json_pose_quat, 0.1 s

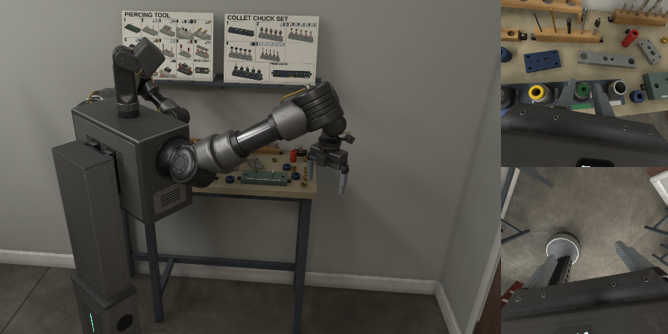R 453 -442 317, 0 0 -100, 0 -100 0, 110. L 542 339 117, 62 26 -74, 39 -92 0, 33. Base. Camera -645 -1126 1032, 65 60 -46, 68 -73 1
{"right": {"position": [0.453, -0.442, 0.317], "rotation": [0.000, 1.000, 0.000, 0.000], "gripper": 0.110}, "left": {"position": [0.542, 0.339, 0.117], "rotation": [0.073, -0.915, -0.184, -0.352], "gripper": 0.033}, "base": [0.000, 0.000, 0.000]}

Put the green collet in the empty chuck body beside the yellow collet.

{"right": {"position": [0.453, -0.443, 0.317]}, "left": {"position": [0.543, 0.339, 0.117], "rotation": [0.072, -0.915, -0.184, -0.352], "gripper": 0.034}}
